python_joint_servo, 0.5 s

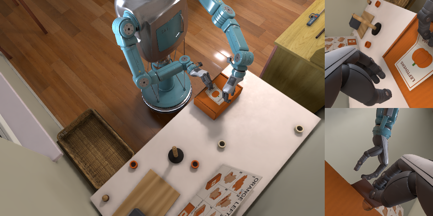R joints 33 18 -75 100 110 84 -94, 515 -73 900, 86 -22 -46, 47 -2 88, 0, tips 16 41 124, 22 50 126, 5 51 125. L joints 83 -6 -63 34 80 -61 -60, 638 -62 931, 24 3 -97, -6 100 2, 24, tips 15 -27 124, 21 -66 126, 4 -66 125. Torso joints 292. Base. Camera 873 -633 2021, -37 23 -90, 69 71 -11
right.servo_j([0.580, 0.309, -1.306, 1.743, 1.916, 1.473, -1.635])
right.gripper.move(0.000)
right.move_thumb(0.016, 0.041, 0.124)
right.move_index(0.022, 0.050, 0.126)
right.move_middle(0.005, 0.051, 0.125)
left.servo_j([1.448, -0.110, -1.097, 0.602, 1.395, -1.065, -1.050])
left.gripper.move(0.024)
left.move_thumb(0.015, -0.027, 0.124)
left.move_index(0.021, -0.066, 0.126)
left.move_middle(0.004, -0.066, 0.125)
torso.move(0.292)
base.move(0.000, 0.000, 0.000)

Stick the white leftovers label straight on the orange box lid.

right.servo_j([0.584, 0.341, -1.312, 1.762, 1.916, 1.445, -1.616])
right.move_thumb(0.021, 0.063, 0.113)
right.move_index(0.019, 0.031, 0.117)
right.move_middle(0.005, 0.041, 0.119)
left.servo_j([1.473, -0.069, -1.324, 0.701, 1.521, -0.992, -0.669])
left.gripper.move(0.023)
left.move_thumb(0.015, -0.028, 0.125)
left.move_middle(0.004, -0.067, 0.125)
